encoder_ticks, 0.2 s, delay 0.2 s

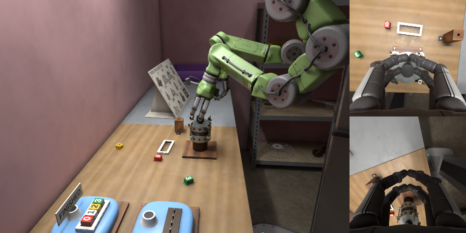R joints -11 -45 96 52 132 130 -41, 417 -137 173, 0 -1 -100, -100 -6 0, 0, tips 18 -7 146, 18 6 146, -18 5 146, -18 -8 145. L joints -26 -48 75 82 126 117 -84, 416 105 165, 31 13 -94, 38 -92 0, 0, tips 19 10 143, 18 -6 141, -18 -21 146, -18 21 146. Torso joints 797. Base. Camera -29 1008 563, 48 -79 -37, -86 -51 -4
1928,1540,3143,2641,3553,3532,1586,0,18,-7,146,18,6,146,-18,5,146,-18,-8,145,1751,1506,2901,2976,3480,3380,1094,0,19,10,143,18,-6,141,-18,-21,146,-18,21,146,797,0,0,2048

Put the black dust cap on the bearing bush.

1928,1540,3143,2641,3553,3532,1586,0,18,-4,145,18,2,145,-18,1,144,-18,-4,144,1751,1509,2889,2976,3487,3368,1102,0,19,10,143,18,-6,141,-18,-6,141,-18,5,140,797,0,0,2048
